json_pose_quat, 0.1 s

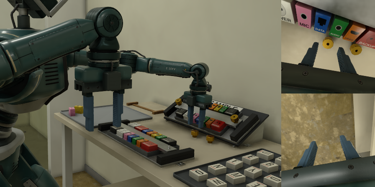R 329 -400 229, 1 0 -100, 82 57 1, 54. L 623 220 59, -1 1 -100, 63 -78 -2, 45. Base. Camera 410 -1107 435, -1 98 -19, 100 1 3
{"right": {"position": [0.329, -0.400, 0.229], "rotation": [0.003, 0.464, 0.886, 0.001], "gripper": 0.054}, "left": {"position": [0.623, 0.220, 0.059], "rotation": [0.007, -0.942, -0.335, 0.005], "gripper": 0.045}, "base": [0.000, 0.000, 0.000]}

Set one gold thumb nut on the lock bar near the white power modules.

{"right": {"position": [0.329, -0.400, 0.228]}, "left": {"position": [0.623, 0.220, 0.041], "rotation": [0.007, -0.919, -0.393, 0.005]}}
